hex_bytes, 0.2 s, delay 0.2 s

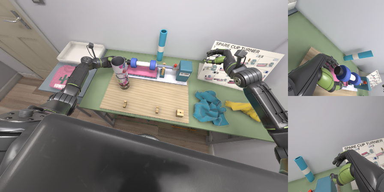R 349 407 459, -58 55 60, 61 -19 77, 29, tips 15 25 125, 24 68 126, 6 69 125, -10 41 66, -21 39 59. L -140 521 546, 99 8 -13, -7 -49 -87, 50, tips 15 -14 125, 24 -79 126, 6 -79 125, -12 -65 110, -22 -39 59. Base. Head 14 62. Camera 1399, 0 88 47, 100 0 0

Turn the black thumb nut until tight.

800800800800800800B2F80080080080080080080080080080080080080080080080B7F87F47AE6C59357B18008008008008008008008008007F37ED819800800800800800800800800
